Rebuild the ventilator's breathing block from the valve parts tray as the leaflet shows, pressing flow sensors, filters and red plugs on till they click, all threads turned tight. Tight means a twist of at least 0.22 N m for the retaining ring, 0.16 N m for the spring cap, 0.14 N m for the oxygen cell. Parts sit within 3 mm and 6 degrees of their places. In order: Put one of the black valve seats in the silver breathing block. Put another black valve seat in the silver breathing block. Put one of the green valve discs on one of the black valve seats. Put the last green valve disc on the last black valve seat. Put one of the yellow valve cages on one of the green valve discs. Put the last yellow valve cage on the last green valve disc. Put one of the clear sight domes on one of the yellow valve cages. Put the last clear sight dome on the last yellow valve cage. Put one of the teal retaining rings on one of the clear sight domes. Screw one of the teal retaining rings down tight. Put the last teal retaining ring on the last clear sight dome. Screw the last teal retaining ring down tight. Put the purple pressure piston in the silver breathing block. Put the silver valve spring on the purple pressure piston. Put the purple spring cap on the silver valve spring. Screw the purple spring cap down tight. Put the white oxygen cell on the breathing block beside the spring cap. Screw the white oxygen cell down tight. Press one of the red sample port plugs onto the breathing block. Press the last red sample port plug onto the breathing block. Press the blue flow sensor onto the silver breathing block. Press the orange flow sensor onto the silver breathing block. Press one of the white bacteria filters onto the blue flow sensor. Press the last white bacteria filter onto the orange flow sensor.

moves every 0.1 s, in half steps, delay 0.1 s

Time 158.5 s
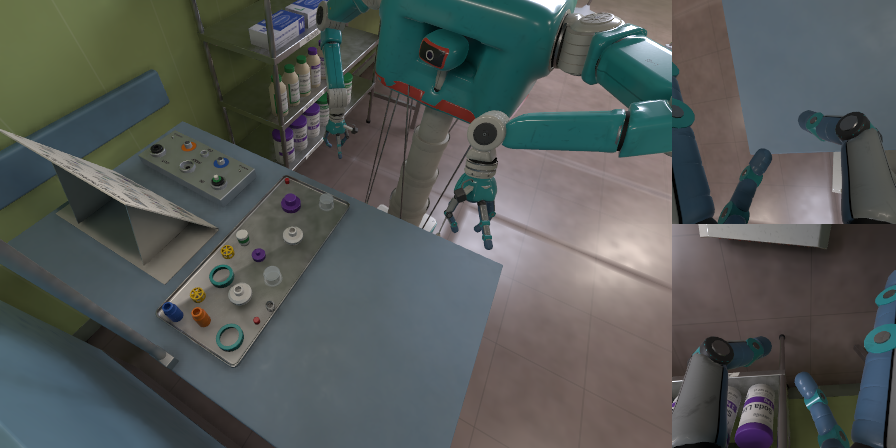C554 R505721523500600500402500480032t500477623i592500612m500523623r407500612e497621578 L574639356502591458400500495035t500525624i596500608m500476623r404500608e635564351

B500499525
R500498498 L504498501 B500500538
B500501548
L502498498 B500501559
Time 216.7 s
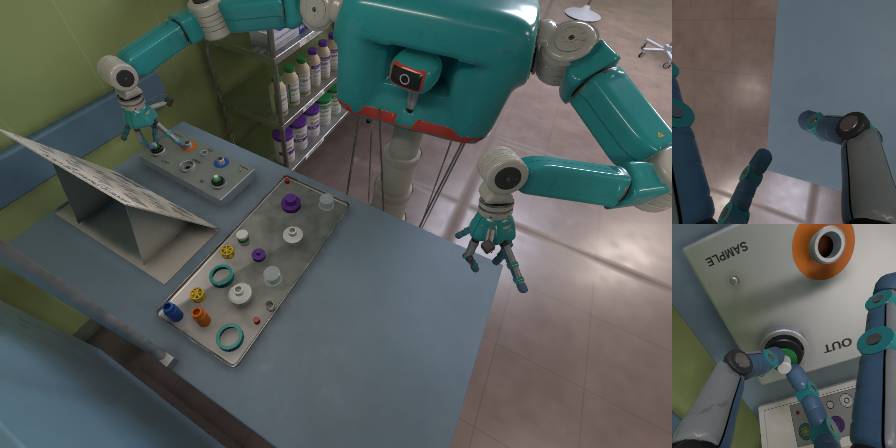C554 R365660446500600500488500401008t500491624i587500616m500512624r410500614e416591495 L581642335515592464405503468035t500525624i596500608m500476623r404500608e645593350

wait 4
Rt500505497m500494497r501500501
hold
Rt500502499i501500499m500497499
Rt500499500i501500500m500501500r500500499
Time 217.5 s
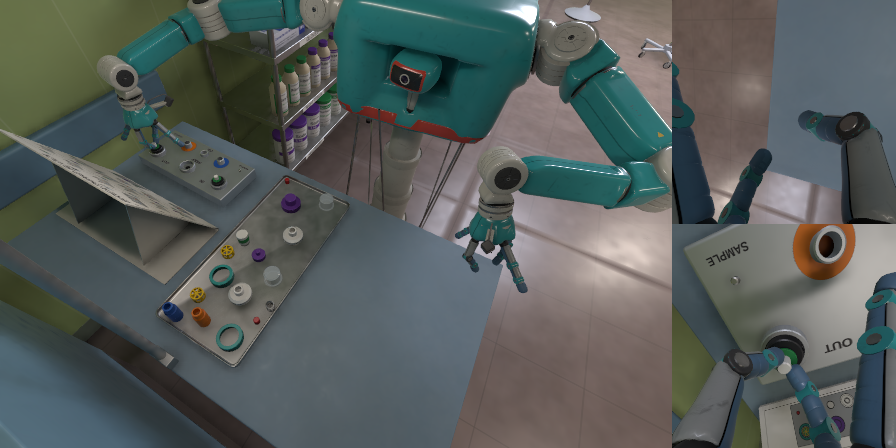C554 R364660446500600500488500401008t500491623i587500616m500512624r411500614e416591495 L580642335515592464405503468035t500525624i596500608m500476623r404500608e645593350

R502496500t500498500m500502500
Rt500497500m500503500
Rt500496500m500504500r497500498
R500498502t500491500i504500497m500507500r494500496
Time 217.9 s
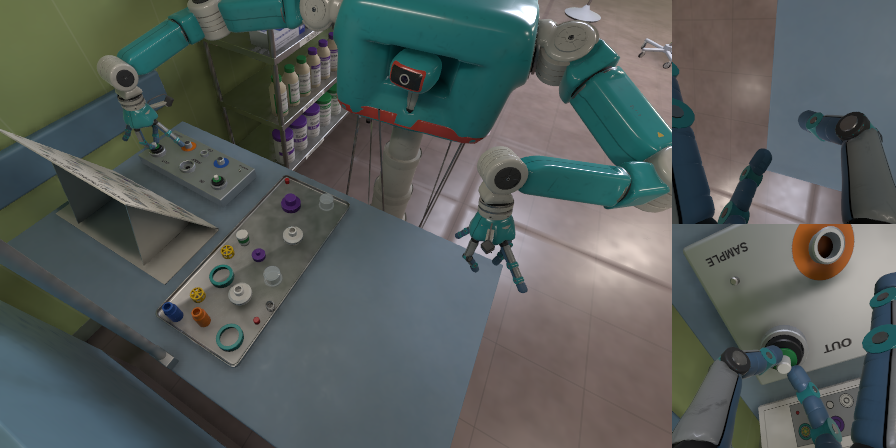C554 R365660446500600500488500401013t500488624i587500616m500514624r414500616e416590495 L580642335515592464405503468035t500525624i596500608m500476623r404500608e645593350

Rt500493500i506500495m500505500r494500495
Ri507500494r497500497
Ri506500495r497500497
Rr496500497
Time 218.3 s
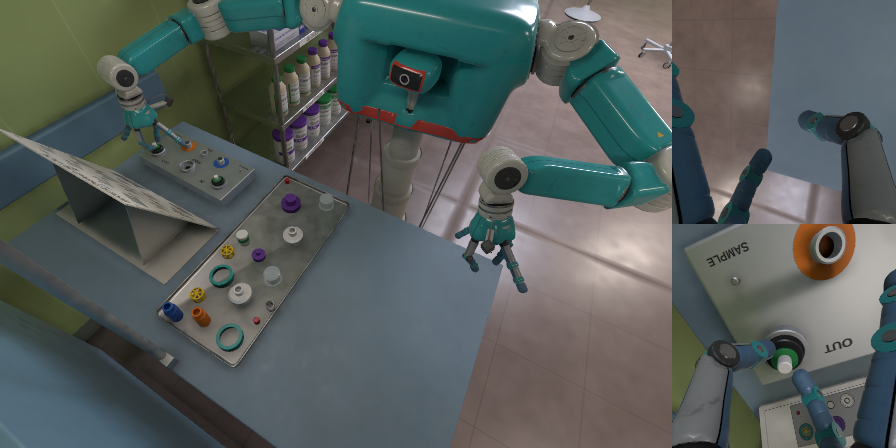C554 R364660446500600500488500401025t500481624i592500612m500519624r411500615e416590495 L580642335515592464405503468035t500525624i596500608m500476623r404500608e645593350

R502492500i503500498
R502488500
R500480502m500500499r497500497
R500474502r497500497
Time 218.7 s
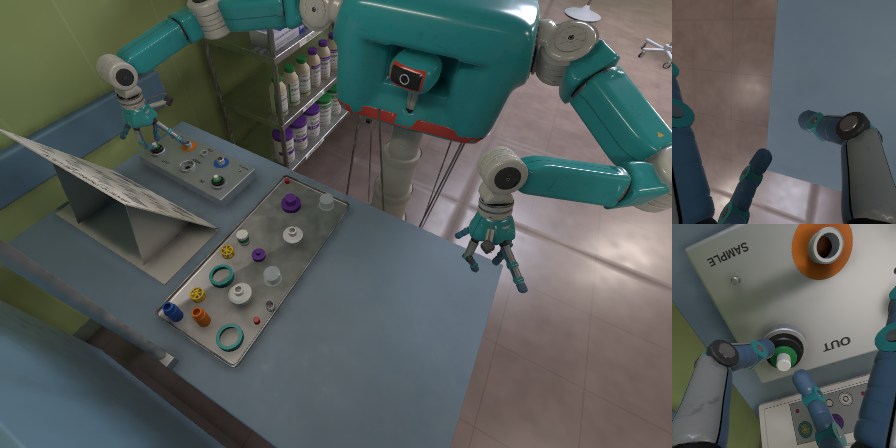C554 R365658446500600500488500401026t500480624i596500608m500520624r407500612e416589495 L580642335515592464405503468035t500525624i596500608m500476623r404500608e645593350

R502478502r497500497
hold
Rr497500497
hold
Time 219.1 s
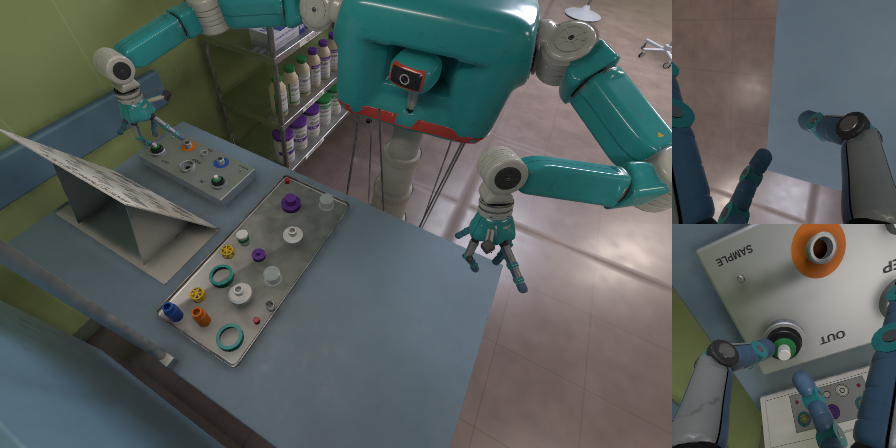C554 R365655446500600500488500401026t500480624i596500609m500519623r408500612e415588496 L580642335515592464405503468035t500525624i596500608m500476623r404500608e645593350

hold
Rt500496501i499500501m500504502r498500498
Rt500481505i493500506m500519505r504500503
Rt500466504i484500511m500538504r512500507
